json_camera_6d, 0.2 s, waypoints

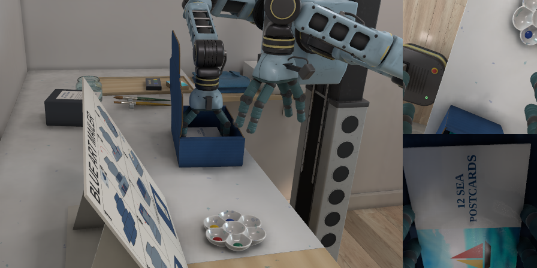R 7 7 1183, -5 93 38, 99 -1 15, 98, tips 19 -59 133, 19 55 132, -19 56 132, -19 -58 131. L 141 -31 906, -3 93 36, -83 17 -53, 112, tips 18 66 131, 19 -66 131, -19 -66 131, -19 67 131. Base. Camera 486, 5 -92 -38
{"right": {"position": [0.007, 0.007, 1.183], "rotation": [-0.139, -0.379, 0.915, 0.989, -0.010, 0.146], "gripper": 0.098, "thumb": [0.019, -0.059, 0.133], "index": [0.019, 0.055, 0.132], "middle": [-0.019, 0.056, 0.132], "ring": [-0.019, -0.058, 0.131]}, "left": {"position": [0.141, -0.031, 0.906], "rotation": [0.556, 0.314, -0.770, -0.830, 0.172, -0.530], "gripper": 0.112, "thumb": [0.018, 0.066, 0.131], "index": [0.019, -0.066, 0.131], "middle": [-0.019, -0.066, 0.131], "ring": [-0.019, 0.067, 0.131]}, "base": [0.000, 0.000, 0.000]}

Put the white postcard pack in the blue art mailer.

{"right": {"position": [0.006, 0.016, 1.187], "rotation": [-0.139, -0.376, 0.916, 0.989, -0.007, 0.147], "gripper": 0.083, "thumb": [0.019, -0.046, 0.136], "index": [0.019, 0.027, 0.134], "middle": [-0.019, 0.026, 0.133], "ring": [-0.019, -0.027, 0.133]}, "left": {"position": [0.141, -0.031, 0.906], "rotation": [0.558, 0.314, -0.768, -0.829, 0.174, -0.531], "gripper": 0.112, "thumb": [0.018, 0.066, 0.132], "index": [0.019, -0.066, 0.131], "middle": [-0.019, -0.066, 0.131], "ring": [-0.019, 0.066, 0.131]}, "base": [0.001, -0.001, 0.000]}
